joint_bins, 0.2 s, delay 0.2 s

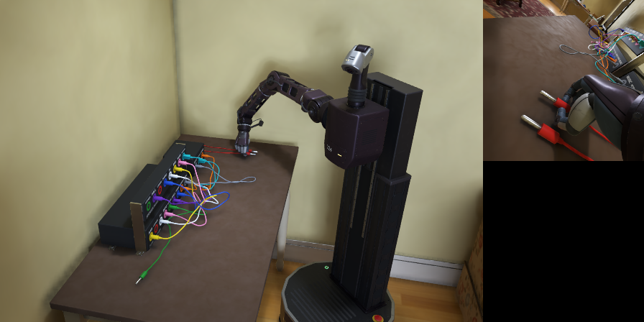R joints -5 98 -66 67 5 60 49, 204 -538 6, -8 6 -99, 67 74 -1, 3, tips 14 28 90, 16 49 91, 6 37 57, -8 34 51, -17 33 46. Torso joints 631. Base. Camera 1142 1182 1054, -41 -77 -48, -89 46 1

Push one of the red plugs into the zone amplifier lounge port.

128 131 127 130 129 129 128 0 128 128 128 128 128 128 128 128 127 128 128 127 128 129 127 128 128 128 128
